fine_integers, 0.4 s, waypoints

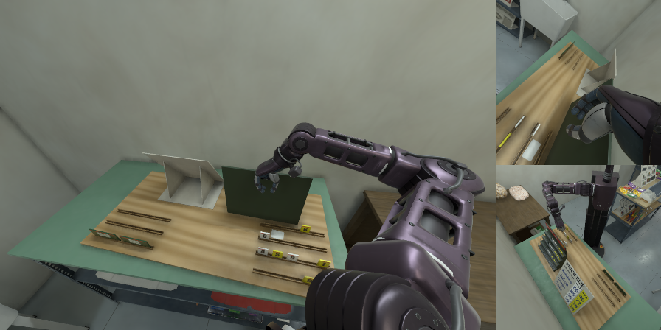R 375 -321 291, -13 -7 -99, 81 56 -15, 18, tips 13 24 104, 20 55 105, 6 54 105, -8 34 56, -18 33 50. Base. Camera 119 -55 681, 63 -46 -63, -59 -81 0
37533,-32053,29062,-14193,-26977,1863,1781,1314,2405,10432,1978,5455,10549,552,5437,10494,-800,3357,5564,-1805,3299,5005,0,0,0

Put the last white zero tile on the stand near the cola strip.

34435,-29871,22117,-5965,-30022,3505,1784,1310,2400,10433,2027,5513,10560,550,5441,10491,-802,3350,5565,-1792,3300,5010,-5,-2,2
